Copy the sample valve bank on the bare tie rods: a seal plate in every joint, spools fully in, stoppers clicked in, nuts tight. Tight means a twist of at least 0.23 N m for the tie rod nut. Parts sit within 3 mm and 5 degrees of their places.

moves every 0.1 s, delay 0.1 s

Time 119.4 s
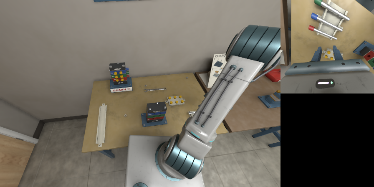C553 R610669351486598516424499435038e575540316

R527519505510470512500
R527518504508470512500
R527517503506471513500
R528516502504471513500
R528515501503472513500
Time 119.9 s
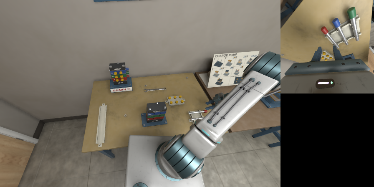C553 R624679353456589514468499405038e600559315

R524512500502475512500e525555509
R520510500501480510500e518550509
R515506500500485507500
R511504500500490505500
R505502500500495502500
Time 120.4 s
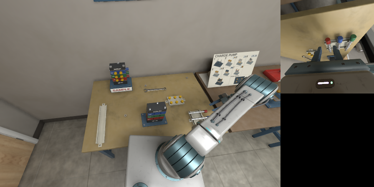C553 R636685353438578495508500400038e612585319

hold
R500499501
hold
hold
hold
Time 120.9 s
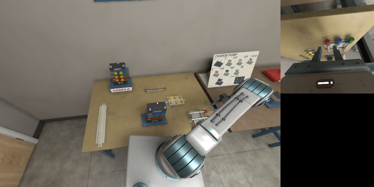C553 R637685353436577492513500401038e613589320

R493509499
R487519497
R484524497500499500500
R485522497
R487518498
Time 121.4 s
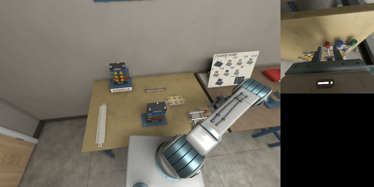C553 R633691352436577492513500401038e613590320

R489513498
R494507499
hold
hold
R501500500500500499462
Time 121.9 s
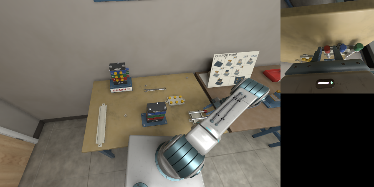C553 R629697352437577491513500401038e612591321

hold
hold
hold
hold
hold
R500489500
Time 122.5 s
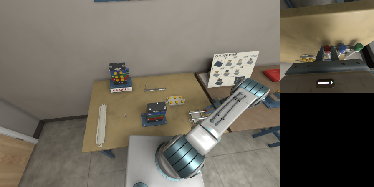C553 R629697352437577491513500401021e612591321

R497479499
R482477497
R465484495500500501500e491468495
R454491495e491469493
R450495494500500502500e494473489
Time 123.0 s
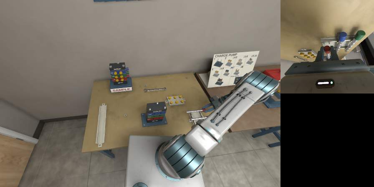C553 R619689350438578492513500401021e609580320

R449496493e493476491
R449496493
R450497494
R453498494e494485495
R461498494e498489493
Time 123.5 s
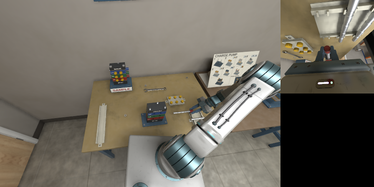C553 R594688347437577492513500401021e604567317

R468497495
R476498497
R483499498
R492499499
hold
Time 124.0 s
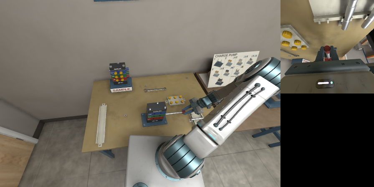C553 R580688345437577492513500401021e602562316

hold
hold
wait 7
R494493499499500501500
R489488499
R486489499
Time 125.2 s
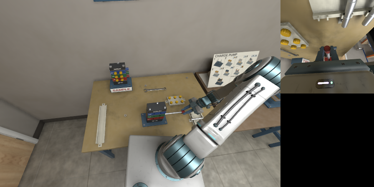C553 R578686345436576491513500401021e601562315

R488494498
R490498498
R491499498
hold
R498499500
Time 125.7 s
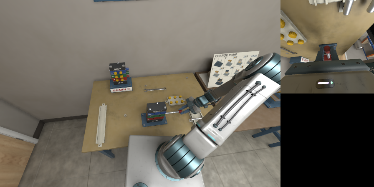C553 R573684345436577491513500401021e599558315

hold
hold
R488499498
R476500496
R464500495
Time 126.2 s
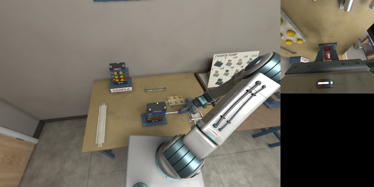C553 R570684344436577491513500401021e598558315

R460499494
R458499494
R459499494e488496508
R464499495e489497509
R472499495e492498507
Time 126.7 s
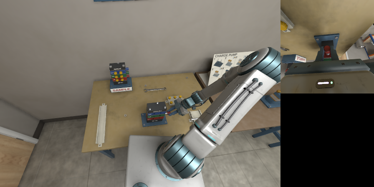C553 R549684341436577492513500401021e594556318

R481499496e496500504
R487499497e498501502
Re500501501
R494499498499499501500
hold
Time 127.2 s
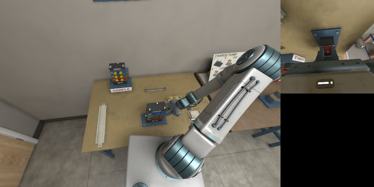C553 R543684341437577492513500401021e591555320

hold
R495500498500500501512
R494500498
hold
hold
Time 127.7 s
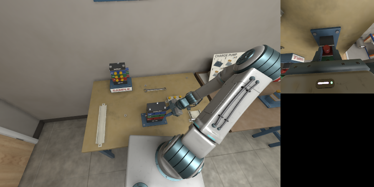C553 R542684340437577492513500401033e592555320

R500500500
R510497501
R525494502
R543494501
R553497498500500500505
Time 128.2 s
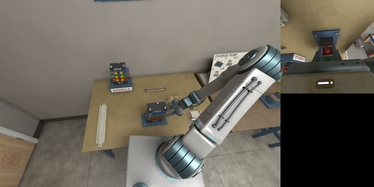C553 R549682341436577491513500401033e592554318

R557499494
R556501492
R556502491
R556503491e523511481
R556503491e523513482
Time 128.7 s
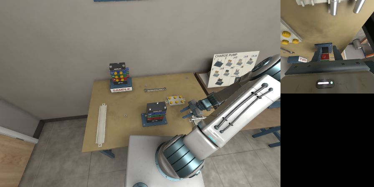C553 R578682337436577491513500401038e600556311

R557502491e519513486
R555502492e516514490
R555503492e516517491
R556503491e516519492
R556503491e520522487
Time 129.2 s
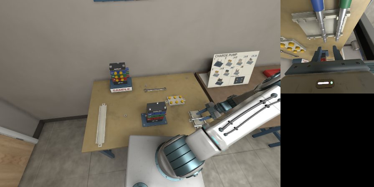C553 R607684333436577491513500401038e610563304

R555502492e522524483
R553502491e519525486
R547502492e514524493
R539502494e511522496
R528501496e507516499
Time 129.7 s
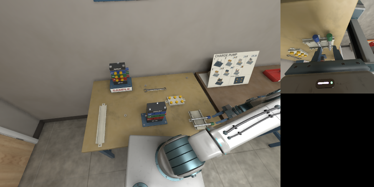C553 R633685329436576491513500401038e620576298

R519501497
R510501499
hold
hold
hold
R494509499
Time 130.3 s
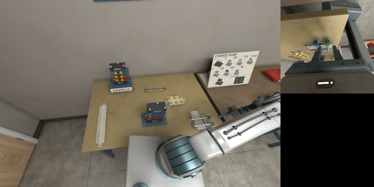C553 R640685327436577491513500401038e622581297

R488519497
R484524496
R485523496501500499500
R487518497
R490512498e502503497
